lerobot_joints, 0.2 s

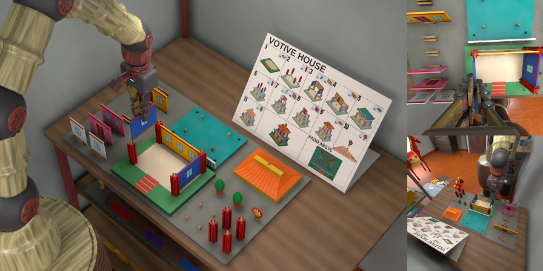R joints -12 11 35 97 0 37 15, 538 110 185, 0 0 -100, -6 -100 0, 3. Torso joints 254. Base. Camera -306 -777 1461, 52 41 -75, 62 -78 0
{"j1.pos": -12.0, "j2.pos": 11.2, "j3.pos": 34.8, "j4.pos": 96.9, "j5.pos": 0.4, "j6.pos": 37.0, "j7.pos": 15.2, "grip.pos": 2, "t1.pos": 253.7, "forward.pos": 0.0, "left.pos": 0.0, "turn_left.pos": 0.0}

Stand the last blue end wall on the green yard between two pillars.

{"j1.pos": -12.0, "j2.pos": 11.4, "j3.pos": 34.9, "j4.pos": 96.9, "j5.pos": 0.3, "j6.pos": 36.8, "j7.pos": 15.2, "grip.pos": 0, "t1.pos": 253.7, "forward.pos": 0.2, "left.pos": 0.1, "turn_left.pos": 0.0}
